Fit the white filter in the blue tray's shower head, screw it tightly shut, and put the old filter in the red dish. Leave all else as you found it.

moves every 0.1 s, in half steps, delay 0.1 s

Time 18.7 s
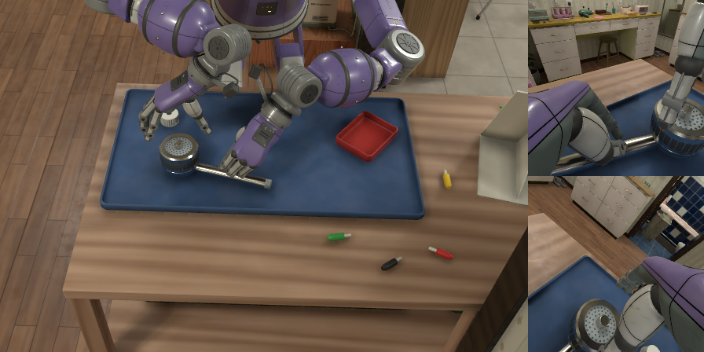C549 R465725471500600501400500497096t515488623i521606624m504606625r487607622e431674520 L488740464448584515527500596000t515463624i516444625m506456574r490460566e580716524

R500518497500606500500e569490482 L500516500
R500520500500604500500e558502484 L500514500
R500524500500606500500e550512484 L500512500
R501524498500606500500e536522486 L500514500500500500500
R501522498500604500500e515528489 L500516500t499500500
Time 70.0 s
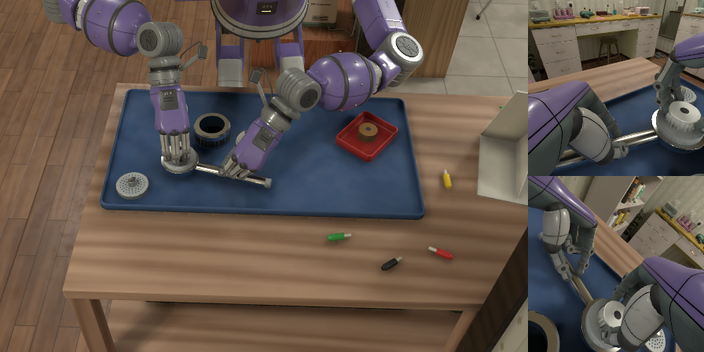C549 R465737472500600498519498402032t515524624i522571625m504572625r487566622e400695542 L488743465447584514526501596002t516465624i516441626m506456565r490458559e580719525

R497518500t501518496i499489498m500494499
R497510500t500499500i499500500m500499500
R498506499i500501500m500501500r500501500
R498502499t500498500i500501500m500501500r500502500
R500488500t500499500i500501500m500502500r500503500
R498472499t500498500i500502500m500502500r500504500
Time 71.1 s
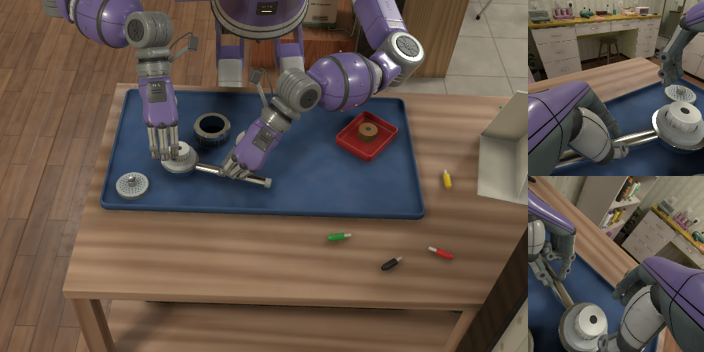C549 R459729468499600499517499401052t515514624i521581625m504580625r487580622e400692542 L488743465447584514526501596002t516465624i516442625m506456565r490458559e580718525

R424502449501508498500i500499500
R435508457500508500500
R453512469500506500500
R475522483
R489528492
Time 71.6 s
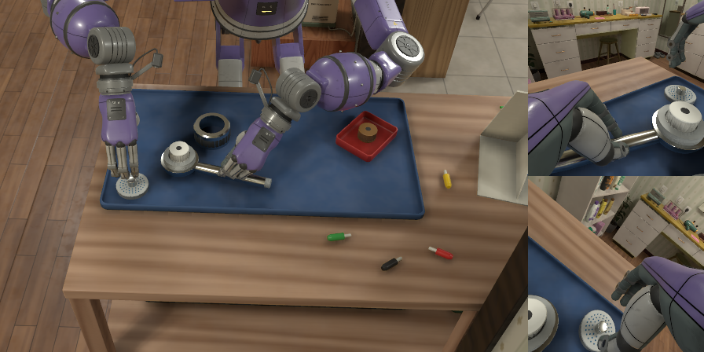C549 R442731457500600500511500401051t515513624i521580625m504580625r487580622e399693544 L488743465447584514526501596002t516465624i516442625m506456565r490458559e580718525

R498522496
hold
hold
hold
R500514500t500505500i500495500m500495500r500495500
R500528500
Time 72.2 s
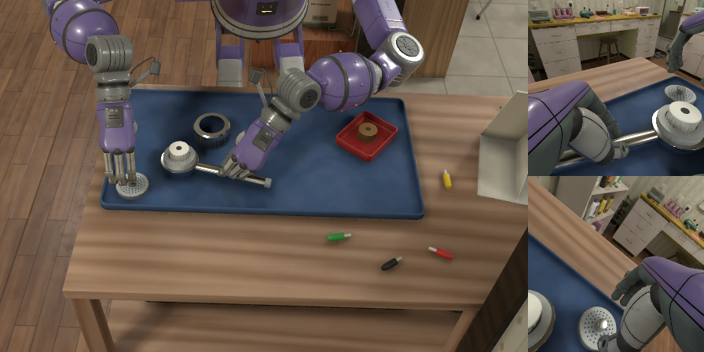C549 R442734457500600500511500401051t515513624i521580625m504580625r487580622e399695544 L488743465447584514526501596002t516465624i516442625m506456565r490458559e580718525

R500536500500502500500i500495500m500495500r500495500
R501536498t500504500i500495500m500495500r500494500
R500528497i500495500m500495500
R498520499t500503500
R500510500t500503500
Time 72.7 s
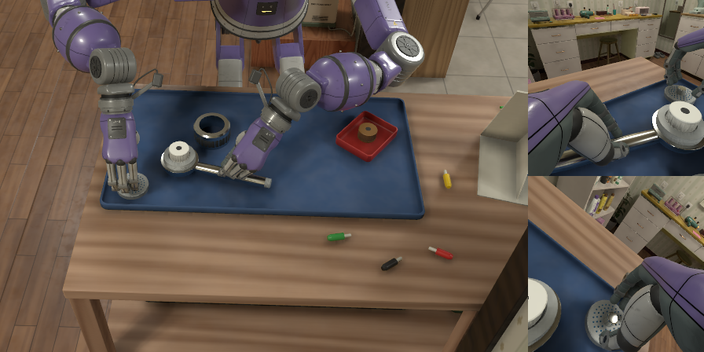C549 R442742457500600500510500400037t515520624i521572625m504572625r487572622e398697544 L488743465447584514526501596002t516465624i516442625m506456565r490458559e580718525

Rt500502500i500498500
Rt500509499i500494499m500497499
Rt500499500i500499500m499500500
Rt500500501i500498500m500498500r500496500
Rt500502501i500497501m500496501r500494500
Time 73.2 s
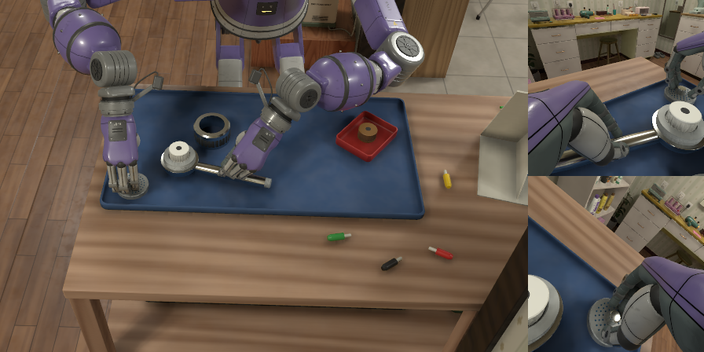C549 R442743457500600500510500400027t515526624i521567625m504569625r487571622e398698544 L488743465447584514526501596002t516465624i516442625m506456565r490458559e580718525

Rt500504500i500496500r500494500
Rt500505500i500495500m500495500r500494500
Rt500505500i500494500m500494500r500494500
Rm500494500r500494500
Rt500505500i500494500m500495500r500494500
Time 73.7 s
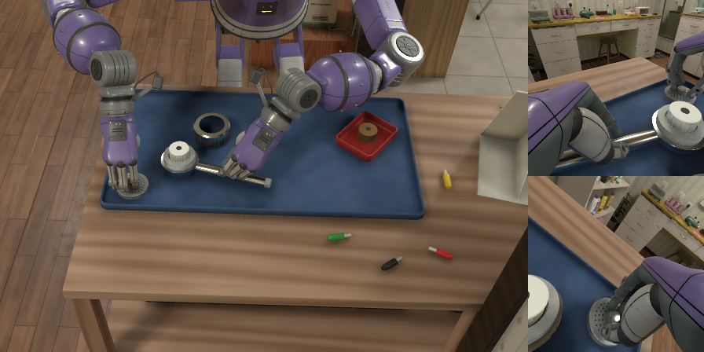C549 R442743457500600500510500400019t515528624i521562626m504563625r487562622e398698544 L488743465447584514526501596002t516465624i516442625m506456565r490458559e580718525

Rt500505500i500494500m500494500r500494500
Rt499505500i500494500m500494500r500494500
Rt500503499i500497499m500499499
Rt500509497i499496498m500499498
Rt501515495i499494497m500497498
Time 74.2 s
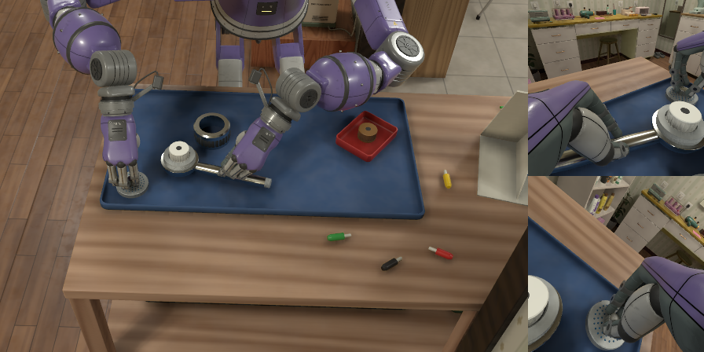C549 R442743457500600500510500400010t515531625i521556626m504557626r487553622e398698544 L488743465447584514526501596002t516465624i516442625m506456565r490458559e580718525

R500500497t502516495i499492497m500496498
R498490499i500490497m501494498r500498500
R498476499500498500500e500486500
R501458498e501482498
R503442500500498500500t501514496m500493497e503480495
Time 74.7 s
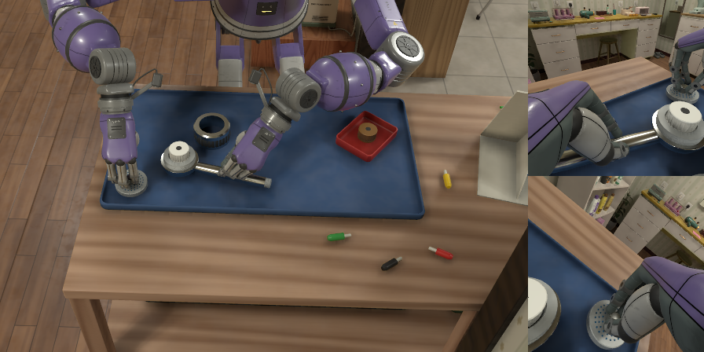C549 R442741457500600500510500401008t515534624i522555626m504558626r487551622e398696544 L488743465447584514526501596002t516465624i516442625m506456565r490458559e580718525

R513440506500496500500e503478495
R526444516500496500500e504482498
R546464528500494500500e501486498
R564484540500492500500e505492496
R573496546502492501500
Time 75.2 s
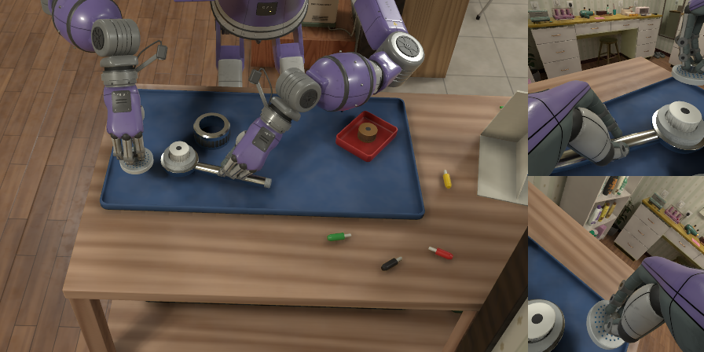C549 R448727461500600499514499401007t515534624i522555626m503558626r487550622e399691544 L488743465447584514526501596002t516466624i516442625m506456565r490458559e580718525

R573498546502494501500
R560500537500494500500
R540500523
R521502512501498498500
hold
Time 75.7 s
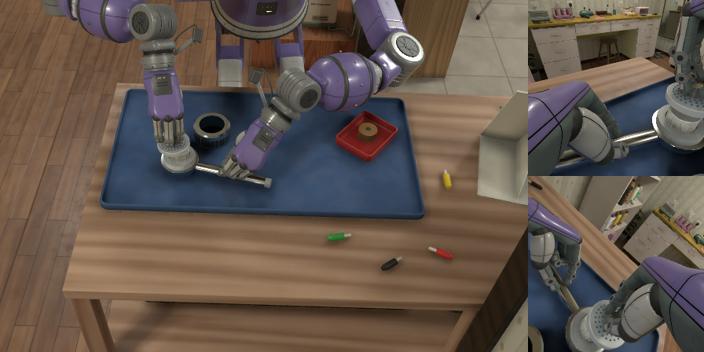C549 R464726471500600499519499402007t515534624i522555626m503558626r487550622e401691541 L488743465447584514526501596002t516466624i516442625m506456565r490458559e580718525

hold
hold
hold
R501510498
R504518498
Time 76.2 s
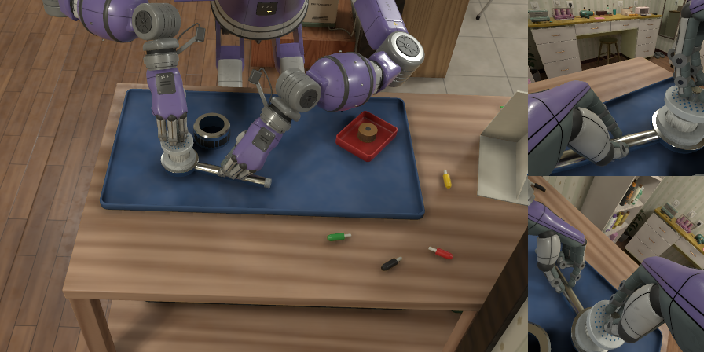C549 R465726472500600500520500402007t515534624i522555626m503558626r487550622e401691541 L488743465447584514526501596002t516466624i516442625m506456565r490458559e580718525

R504522498
R502518497
R500514497
R498510499
hold
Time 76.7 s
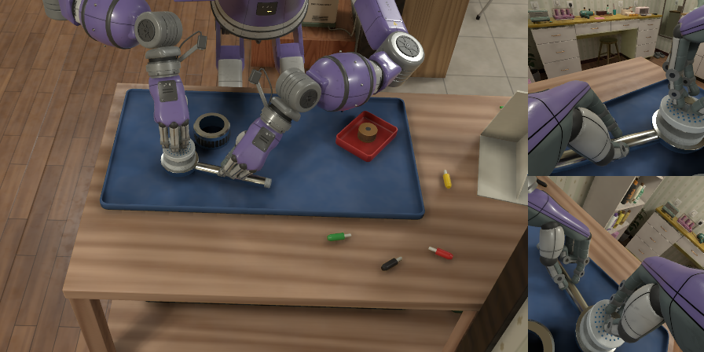C549 R465731471500600500520500402007t515534624i522555626m503558626r487550622e401692541 L488743465447584514526501596002t516465624i516442625m506456565r490458559e580718525

hold
Rt501507498i499496498m501496498 L500516500
R500502500t501500500i500500501m500499500 L500518500
Rt500499500i500501500m500501500r500501500
R500498497t500499500i500501500m500502500r500502500 Lt498493498m500500501
R500492497t500498500i500502499m500503500r500503500
R500484497500498500500t500498500i500503500m500503500r500504500
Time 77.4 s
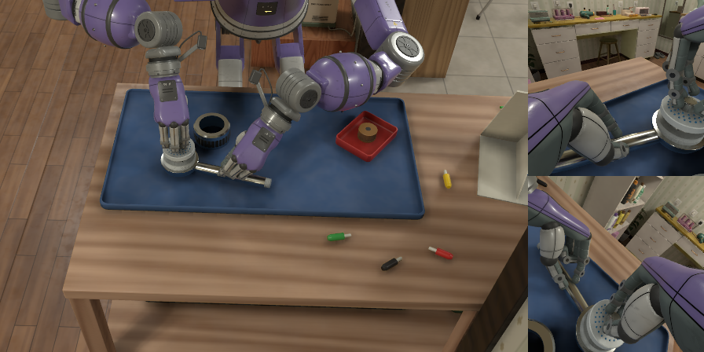C549 R465730471500600500520500402011t515532625i522556626m503560626r487552622e401692541 L488743465447583514526501596002t517466624i516442625m506456566r490458559e580718525

R500476500t500492500i500511500m500507500r501508499 L502518501501498498500
R502470501500498500500t500488500i499516500m500512500r500520500
R505474506500496500500t500484499i499518499m500515499r500523500
R508482513502494501500t500483499i499518499m501517499r500524500
R514490522500494500500t500482500i500518500m501517500r500515500
